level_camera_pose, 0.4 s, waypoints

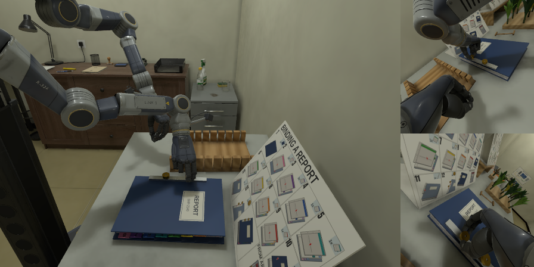R -33 500 626, 1 100 -1, 20 -1 -98, 18, tips 14 29 124, 23 61 125, 6 62 125, -10 43 56, -22 42 51. L -179 463 810, -20 96 -22, -87 -7 49, 0, tips 15 -42 124, 22 -51 126, 4 -49 125, -12 -51 122, -28 -53 109. Base. Camera 561, 0 48 88, 100 -1 0
R492625407501600499520499402018t500500500i500500500m500500500r500500500l500500500 L455616452480596478413493549000t500500500i500500500m500500500r500500500l500500500 B500500500

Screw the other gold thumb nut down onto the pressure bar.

R492625407500600500516500401003t505517495i499493498m499492497 L455616452480596479413493549000t501497500i500502499
